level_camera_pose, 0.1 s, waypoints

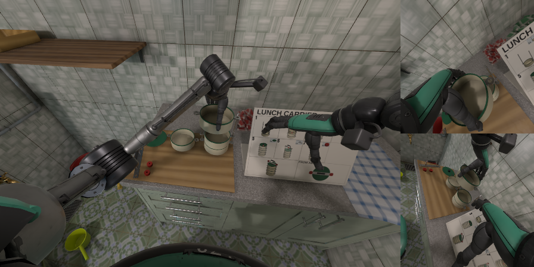R 249 324 262, 0 100 0, -57 0 82, 96, tips 15 -33 109, 21 126 110, 3 127 111, -13 127 108, -30 122 87. L 67 327 418, 1 100 1, -13 1 -99, 96, tips 16 20 119, 22 -115 120, 4 -113 122, -13 -110 120, -27 -102 103. Base. Head 8 45. Camera 1506, 0 71 71, 100 0 0
R562581316500600500443500582096t500500500i500500500m500500500r500500500l500500500 L517582355501600501487501401096t500500500i500500500m500500500r500500500l500500500 B500500500 E500500

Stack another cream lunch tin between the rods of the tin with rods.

R562581315500600500443500582096t500501501i500501499 L522582367502600501494501400096t496487503i499518505m501509502r501508502l500499499 E504500
